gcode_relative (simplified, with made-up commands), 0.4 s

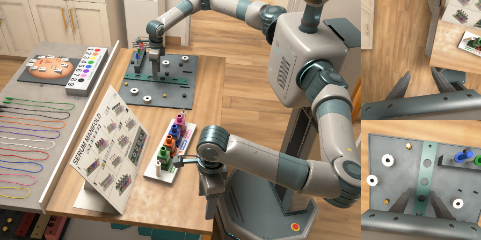R 568 -435 52, 1 0 -100, -32 -95 -1, 64. L 553 518 278, 0 0 -100, 0 -100 0, 71. Base. Camera 754 1086 1181, -15 -71 -69, -98 19 2

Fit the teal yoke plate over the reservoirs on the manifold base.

T1 G91 G1 X0.0 Y-1.3 Z-0.2 A0.3 B0.1 C0.2 S64.1
